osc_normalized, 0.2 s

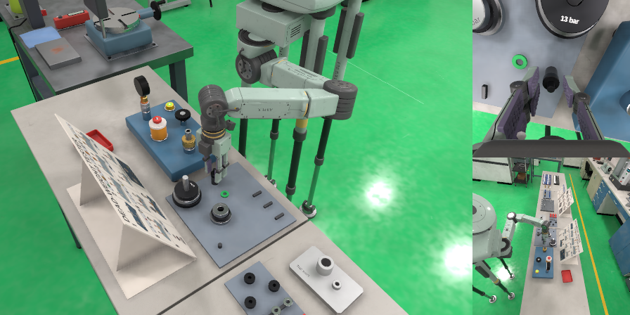R 602 160 53, -1 0 -100, 7 -100 0, 34. Base. Camera 1191 740 908, -55 -46 -70, -66 75 2

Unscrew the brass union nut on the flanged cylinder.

[0.000, 0.000, 0.084, 0.000, 0.000, 0.000, 0.13, 0.000, 0.000, 0.000]
